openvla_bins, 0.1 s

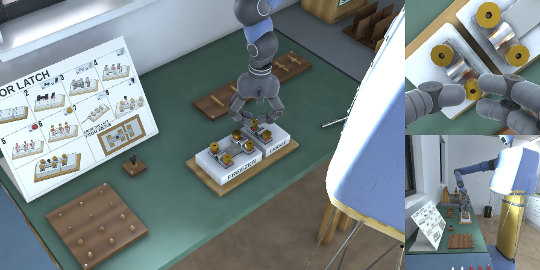R 146 -37 1501, -1 71 71, -100 -6 5, 11, tips 0 -19 159, 15 15 160, -15 15 160. Base. Camera 1111, 1 -71 -71

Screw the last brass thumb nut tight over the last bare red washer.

128 128 128 128 150 149 0 128 128 128 128 129 128 128 128 128 128 128 128
